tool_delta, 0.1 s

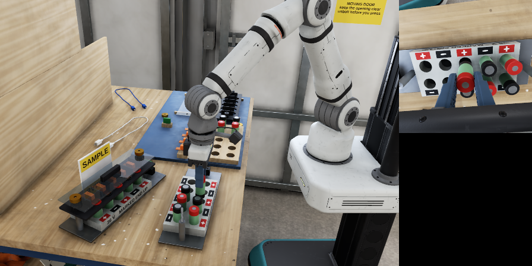R 17 562 797, 0 100 0, -19 0 -98, 25. Camera 667, 1 47 88, 100 -2 0

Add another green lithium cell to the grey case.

R501499508500500500475
